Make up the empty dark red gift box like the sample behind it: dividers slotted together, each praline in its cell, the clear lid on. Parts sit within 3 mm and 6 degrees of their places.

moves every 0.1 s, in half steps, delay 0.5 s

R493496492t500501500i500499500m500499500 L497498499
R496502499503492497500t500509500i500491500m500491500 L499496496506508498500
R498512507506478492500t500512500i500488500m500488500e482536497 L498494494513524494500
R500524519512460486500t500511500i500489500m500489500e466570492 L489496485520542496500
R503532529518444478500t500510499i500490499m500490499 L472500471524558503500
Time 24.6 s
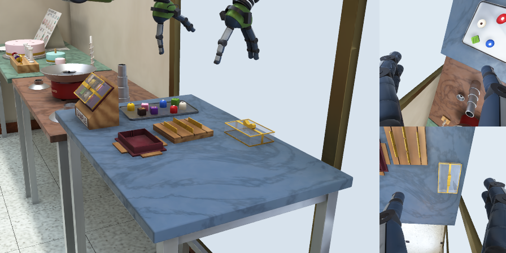C519 R534560579500600500579500561126t500425646i512574647m488574647e490473532 L487560656538588529430548446126t500575645i512426647m488426647e409512596

R494536527518430478500t500511500i500489500m500489500 L455502457527568513500
R482534516511420480500t500511500i500489500m500489500 L441506445530574522500
R465532503502412487500t500512500i500488500m500488500 L427508433531576532500
R453530490493410492500t500511500i500489500m500489500 L413512422531578540500
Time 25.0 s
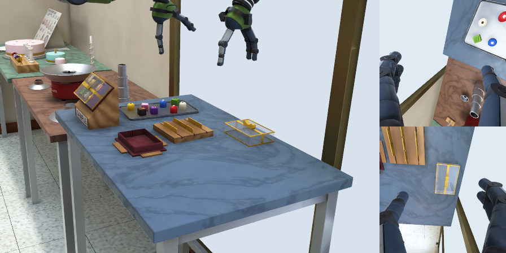C519 R535562580502600502575497566112t500435646i512564647m488564647e489475532 L487559656542586530427551454126t500575645i512426647m488426647e408514595

R440532475485410500500t500511500i500489500m500489500 L399514412529574545500
R429532466480410504500t500511500i500488500m500488500 L390516404527568546500
R425534463482410508500t500512500i500488500m500488500 L386516397523562545500
R427538466483410507500t500512500i500488500m500488500 L386516395518554543500
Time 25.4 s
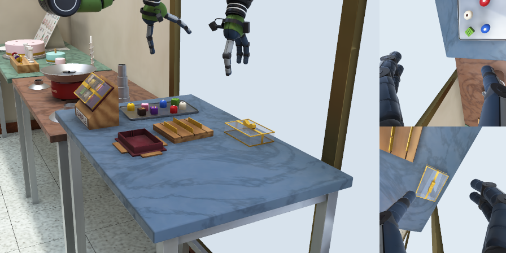C519 R534568585510599513541484590087t500447646i512552647m488551647e480493529 L480560649546585525413549494126t500575645i512426647m488426647e401522588

R437540474489410505500t500512500i500488500m500488500 L384516396514548539500
R447540483495408504500t500513500i500488500m500488500 L386518395511542536500
R453540490501408502500t500513500i500487500m500487500 L384520396510538532500
R456542495503408501500t500507500i500494500m500494500 L382520398510536531500
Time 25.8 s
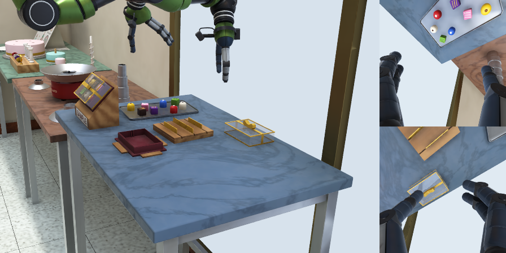C519 R524574581504599510490491599061t500460646i512538647m488538647e469506525 L463563634534591523411524538126t500575645i512426647m488426647e389531575

R457542497503408501500t500508497i500493498m500493498 L385518402514542525500
R457542497501408502500t500505500i500495500m500495500 L391516406520554517500
R459542496501408502500t500507497i500494498m500494498 L406514420522558510500
R457544497501408502500t500513495i500490497m500490497 L426510437521552506500
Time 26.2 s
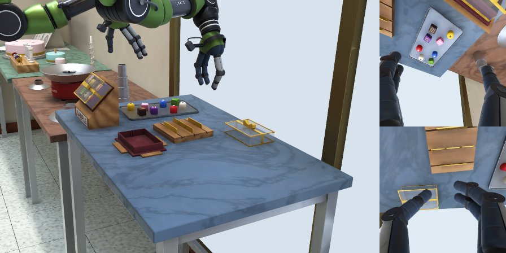C519 R514581577497600504441495581032t500475646i512524647m488524647e458517518 L443566617520595523423501563126t500575645i512426647m488426647e371537563

R457546497503408501500t500502500i500498500m500498500 L451506459513536502500
R460550498501408504500t500506499i500495499m500495499
R463550497501412504500t500493503i500504502m500504502
R468548497501420502500t500494502
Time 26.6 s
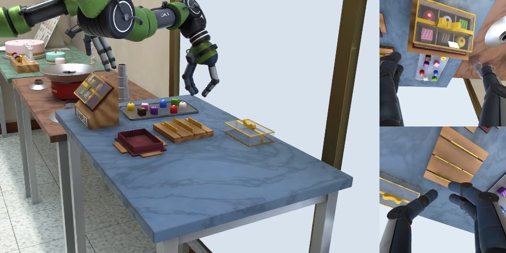C519 R507588577494600502408493539016t500484645i512516646m488516646e450525510 L424569601514595528443484581126t500575645i512426647m488426647e347537555

R472544496501434502500
R478540496503452501500
R484530497500470500500 L497498497502500499500
R491518497502484499500
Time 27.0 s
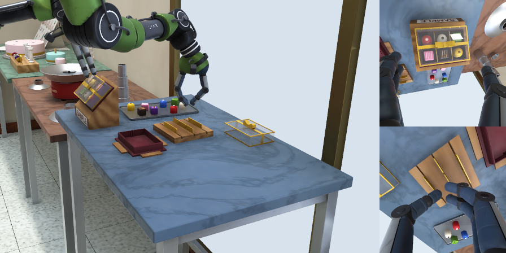C519 R499596577492600498401491487003t500491643i512511645m488511645e444530502 L416570594519593532460477589126t500575645i512426647m488426647e328532555

hold
hold
L499500498
hold
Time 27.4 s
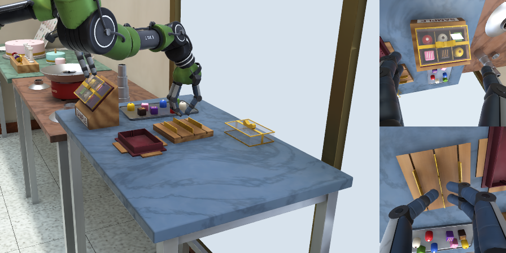C519 R495604577492600495413490452013t500484645i512514646m488514646e442532497 L417570594519593532460477589126t500575645i512426647m488426647e328532555

R499498498
hold
R499496496 L497498497
hold
hold
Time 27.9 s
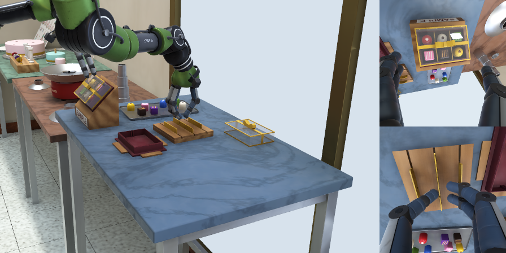C519 R494605577492600495415491448013t500484645i512514646m488514646e441532496 L417570594519593533460477589126t500575645i512426647m488426647e328532556

L499498496
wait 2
R497500499
R501512504498500501500
R504526507
R505536509
R503538503
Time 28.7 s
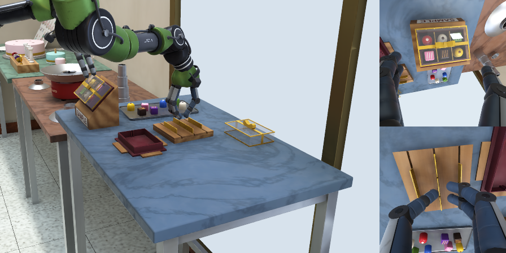C519 R494605576492600495415491448013t500484645i512514646m488514646e441533496 L416570594519593533460477589126t500575645i512426647m488426647e327532556

R500528500
Rt500503500i500496500m500496500
Rt500504500
Ri500495500m500495500
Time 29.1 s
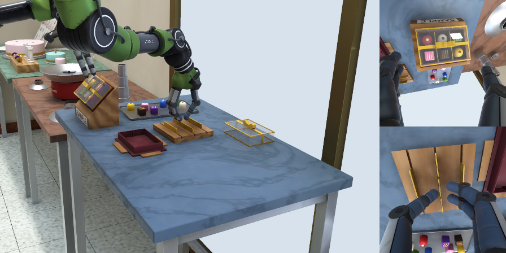C519 R495608577492600495415490448013t500484645i512514646m488514646e442532497 L416570594519593533460477589126t500575645i512426647m488426647e327532556

Rt500504500i500495500m500495500
Rt500504500i500495500m500495500
Rt500504500i500495500m500495500
Rt500504500i500496500m500496500
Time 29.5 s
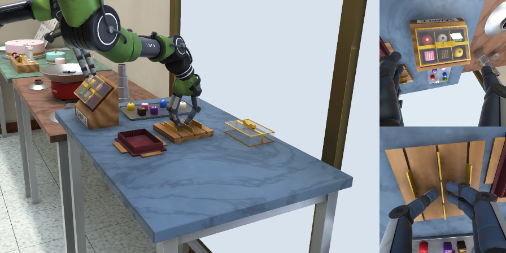C519 R495612578492599494415490448011t500485645i512513646m488513646e443531499 L416570594519593533460477589126t500575645i512426647m488426647e327532556

Rt500501499i500499499m500499499
Rt500505497i500496497m500496497
Rt500509495i500493496m500493496
R499498498
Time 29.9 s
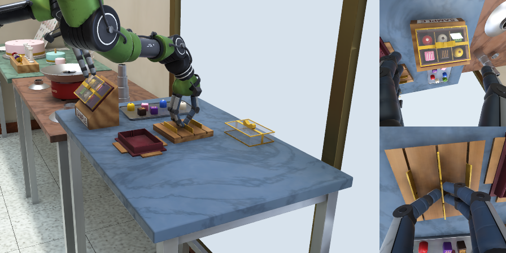C519 R495612578492600494415490448001t500490645i512508647m488508647e443531499 L416570594519593533460477589126t500575645i512426647m488426647e327532556

R499488498
R499476498
R499460498
R494450494
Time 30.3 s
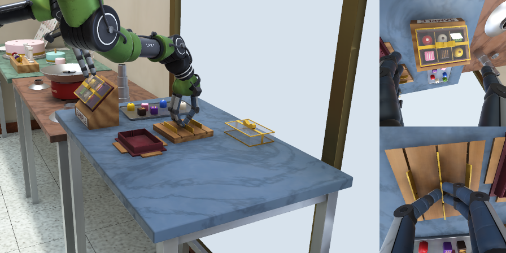C519 R495612578492600494415490448000t500491645i512507646m488507646e443531499 L416570594519593533460477589126t500575645i512426647m488426647e327532556

R468448472500502500500
R437454444
R407472416500504500500
R387490399500506500500
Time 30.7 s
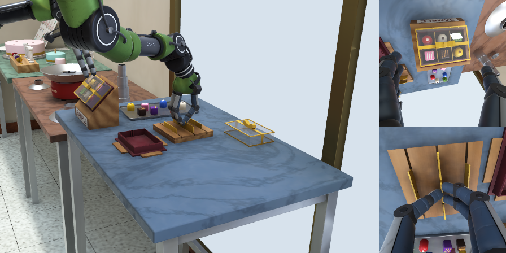C519 R495610578492600494415490448000t500492644i512506646m488506646e443531499 L416570594519593533460477589126t500575645i512426647m488426647e327532556

R382508392
R388518397499506503500
R412526419
R438530442
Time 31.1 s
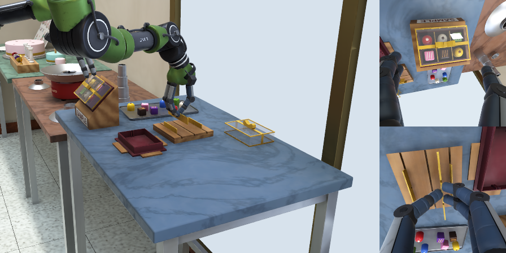C519 R489602573492600495415490449000t500492644i512506646m488506646e439534493 L417570594519593533460477589126t500575645i512426647m488426647e327532556

R465524467500502500500
hold
R494504495500500500500
hold
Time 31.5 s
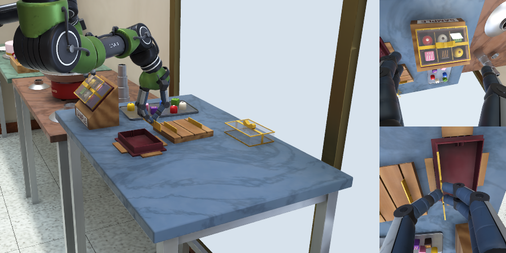C519 R470603556492600495413491452000t500492644i512506646m488506646e427537473 L416570594519593533460477589126t500575645i512426647m488426647e327532556

hold
hold
R499504498508500504500
R499510498515500508500
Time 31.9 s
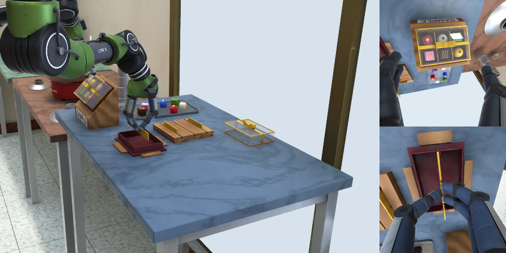C519 R464607550492600495412490453000t500492644i512506646m488506646e424537464 L416570594519593533460477589126t500575645i512426647m488426647e327532556

R499514498515500508500
R499514498
R501510496
R502506493
R502504493497500497500
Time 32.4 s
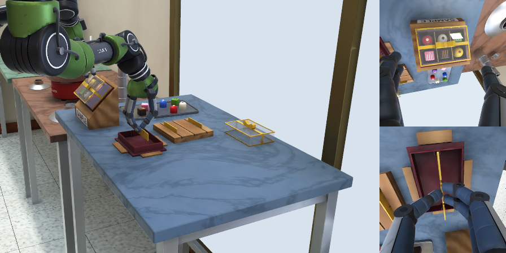C519 R464607550491599496413490452000t500492644i512506646m488506646e424537464 L416570594519593533460477589126t500575645i512426647m488426647e327532556

R499506496492500496500
R498508501490500495500
R495510506487500493500
R497514505
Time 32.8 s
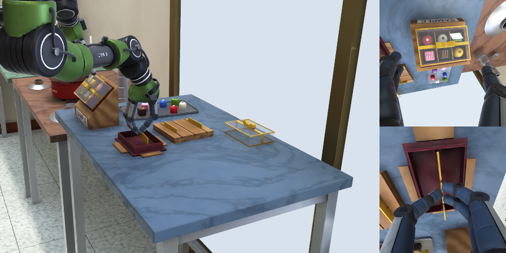C519 R464609550487599502413490452000t500492644i512506646m488506646e423537462 L416570594519593533460477589126t500575645i512426647m488426647e327532556

R497518503
R497520499
R497518499
hold
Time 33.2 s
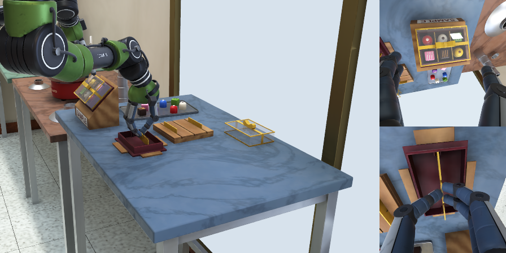C519 R464610550489599499413490452000t500492644i512506646m488506646e423537463 L416570594519593533460477589126t500575645i512426647m488426647e327532556

R500506500
hold
hold
hold
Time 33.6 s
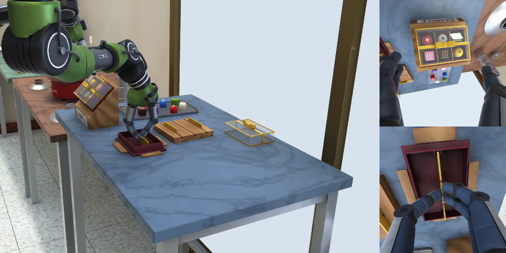C519 R464613550491599495413490452000t500492644i512506646m488506646e425537465 L416570594519593533460477589126t500575645i512426647m488426647e327532556

Rt500504499i500496499m500497499 L480500523495488504500
R499502498t500499500i500499500m500499500 L457500549487476506500
R497496499t500498500i500502500m500501500 L429500583480462508500
R497486499t500497500i500503500m500503500 L409500604473454508500
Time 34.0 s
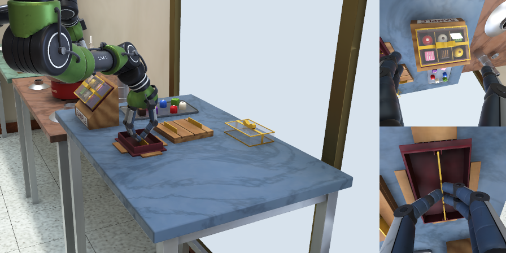C519 R464614550491600495413490452000t500492644i512506646m488506646e425537466 L416570594519593533460477589126t500575645i512426647m488426647e327532556

R499472498t500497500i500504500m500504500 L397500618469448510500
R503460503 L391500622469444508500
R527452525t500498500i500504500m500504500 L393500619468446506500
R552448553500498500500t500498500m500504500 L397500614470450505500
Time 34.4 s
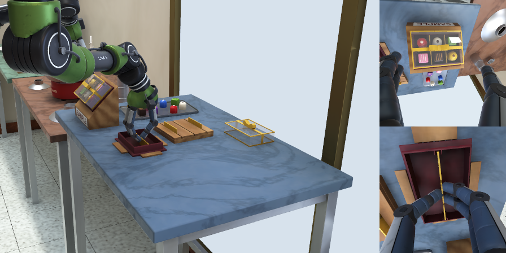C519 R464614550491600495413490452000t500491644i512507646m488507646e425537466 L412570599514594530454480586126t500575645i512426647m488426647e328532553

R583456583500496500500t500498501i500503500 L414498594476460503500
R601472602t500498501 L435498573482470502500
R613484613499496498500 L461500542
R615490615499496498500 L481498519496492501500
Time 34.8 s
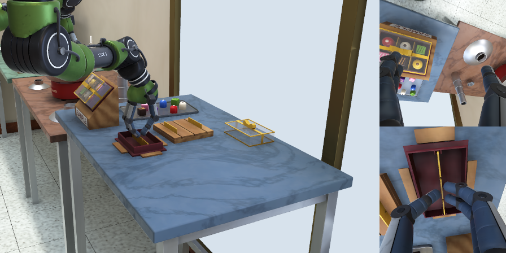C519 R464610551491600495413490452006t500488644i512511646m488510646e424537465 L395571618503599515431491572126t500575645i512426647m488426647e339534543

R611496608501496497500
R604504597502496499500t500499500
R580516576502496499500
R556524552
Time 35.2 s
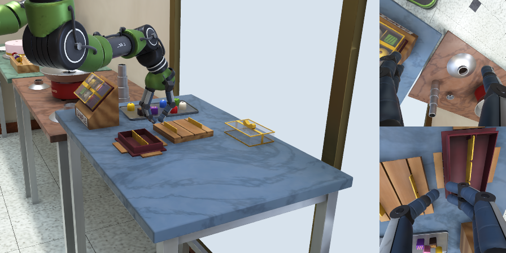C519 R478604565491599495414490451011t500486645i512514646m488514646e430537478 L382571633501600501417500555126t500575645i512426647m488426647e354537549

R527520527
R512510511
hold
hold
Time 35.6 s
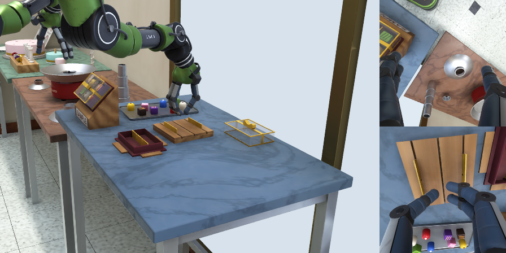C519 R497604583491599494415490449012t500485645i512514646m488514646e443531501 L381571634500600500415500553126t500575645i512426647m488426647e356537551

hold
hold
hold
hold
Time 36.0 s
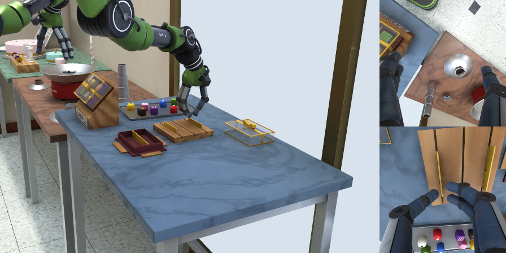C519 R502607588491599494415490448012t500484645i512514646m488514646e450525510 L381571634500600500416500554126t500575645i512426647m488426647e356537551

R499500498 L501500497
R499500498 L501500497
hold
hold
R499518498
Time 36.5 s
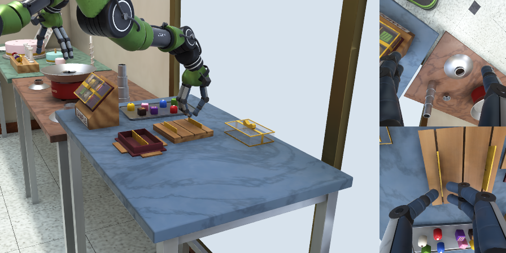C519 R502607588492600495415490448012t500484645i512514646m488514646e450525510 L381571634500600500416500554126t500575645i512426647m488426647e356537551

R499534496
R499532496
Rt500504500i500497500m500497500
Ri500496500 L499498498
Rt500504500m500496500
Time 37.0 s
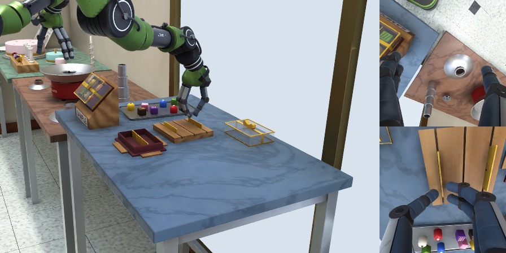C519 R502608588492600495415490448012t500484645i512514646m488514646e450525510 L381571634500600500416500554126t500575645i512426647m488426647e356537551

Rt500504500i500496500m500496500
Rt500504500i500496500m500496500
Rt500504500i500496500m500496500
Rt500504500i500496500m500496500
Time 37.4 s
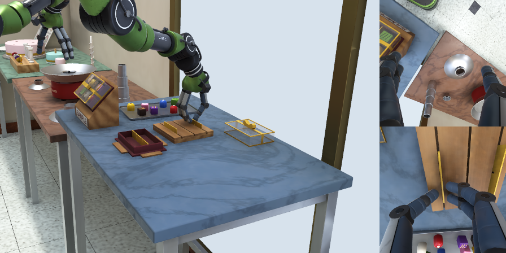C519 R502612588492600495415490448010t500486645i512513646m488513646e451524512 L381571634500600500416500554126t500575645i512426647m488426647e356537551

Rt500501500i500501500m500501500
Rt500504498i500497499m500498499
Rt500508496i500494497m500495497
Rt500510495i500491496m500492496
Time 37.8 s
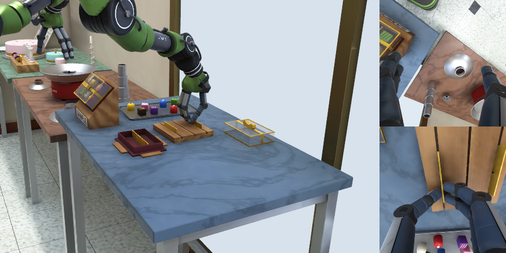C519 R502612588492600495415490448001t500491645i512508646m488509646e451524512 L381571634500600500416500554126t500575645i512426647m488426647e356537552

R499488498
R499476498m500492497
R499460498
R496448493502504499500
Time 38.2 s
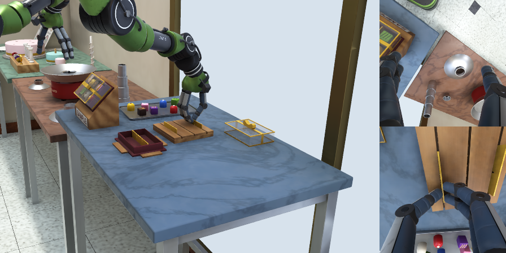C519 R502612588492600495415490448000t500492645i512508647m488509646e451524512 L381571634500600500416500554126t500575645i512426647m488426647e356537552

R481446472500528500500
R463452449500556500500
R445468425500582500500
R435482411500598500500
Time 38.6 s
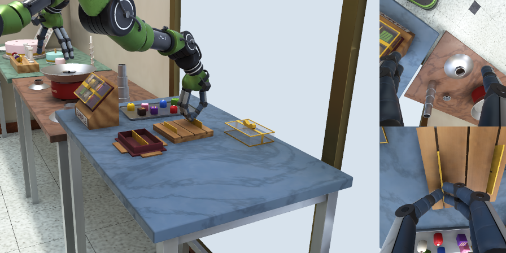C519 R502610588492600495415490448000t500493645i512507646m488508646e451524512 L381571634500600500416500554126t500575645i512426647m488426647e356537552

R430496403500608500500
R429504401500612500500
R427508401498612501500
R429510401498612501500
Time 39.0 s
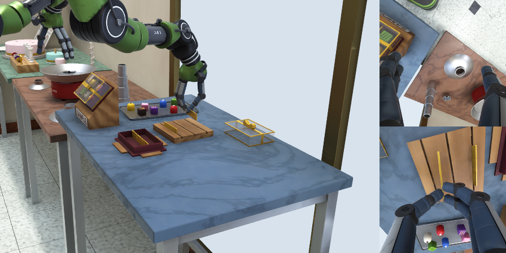C519 R499602583491600497407490465000t500493645i512507646m488507646e447528506 L381571634500600500416500554126t500575645i512426647m488426647e356537552

R430514404498608501500
R435520411498600501500
R446524429498580501500
R461528447498558501500
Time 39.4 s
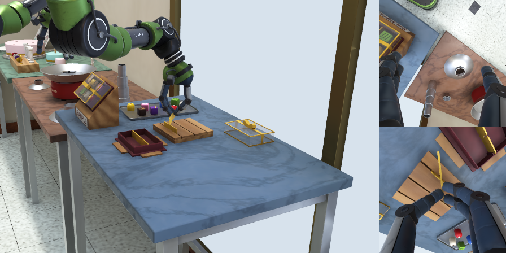C519 R487601568491600504404490525000t500493645i512507646m488507646e438533494 L381571634500600500416500554126t500575645i512426647m488426647e356537552

R477520467498534501500
hold
R496504493499506503500
hold
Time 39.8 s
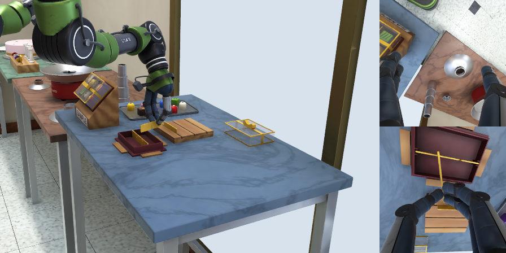C519 R476604553494599508435490576000t500493645i512507646m488507646e433536484 L381571634500600500416500554126t500575645i512426647m488426647e356537552

hold
hold
R497500497507500487500
R495500497512502477500
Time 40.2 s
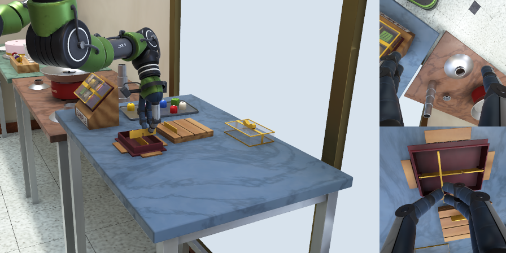C519 R472607548496600509452491587000t500493645i512507646m488507646e431537480 L381571634500600500416500554126t500575645i512426647m488426647e356537552

R495504497512502477500
R497508497
R495508497505500494500
R494506494502500499500
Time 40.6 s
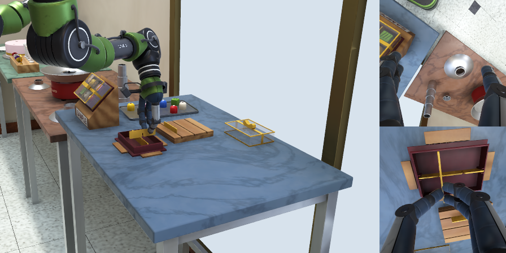C519 R472607548495600508452490587000t500493645i512507646m488507646e431537481 L381571634500600500416500554126t500575645i512426647m488426647e356537552

R496506495499500504500
R499506498495500510500
R504510501490500516500
R507512502489500518500
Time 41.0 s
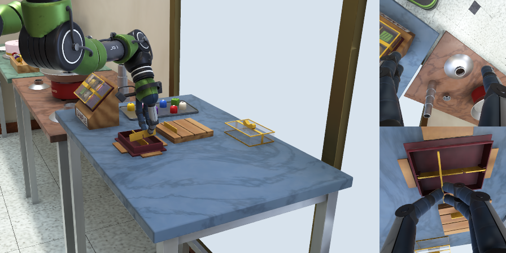C519 R471608548506599514452491587000t500493645i512507646m488507646e429537476 L381571634500600500416500554126t500575645i512426647m488426647e356537552

R505516503492500515500
R503520501
R502520499
R499518498
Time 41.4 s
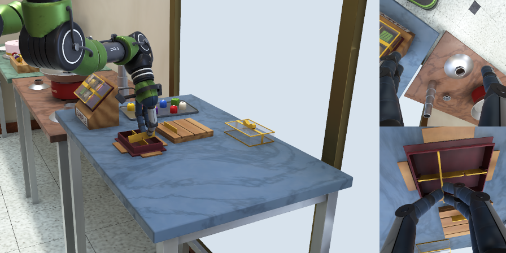C519 R471609547503599513452490587000t500493645i512507646m488507646e429537476 L381571634500600500416500554126t500575645i512426647m488426647e356537552

R499512498
hold
R499502498
hold
